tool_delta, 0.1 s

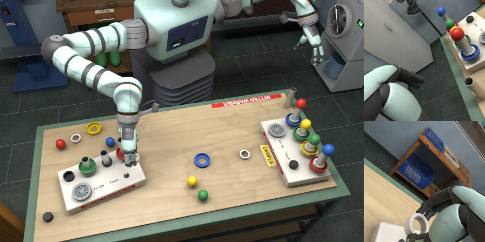R -148 799 491, -2 100 -3, -6 -4 -100, 29, tips 13 18 104, 20 59 105, 6 60 105. L 455 733 883, 0 100 0, -53 0 85, 81, tips 13 10 103, 18 -89 104, 3 -90 105. Base. Camera 1806, 0 79 62, 100 0 0

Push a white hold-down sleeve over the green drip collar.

R449500494499498510486t501516496i499492498m500493498 L500500500500500500500 B500500500
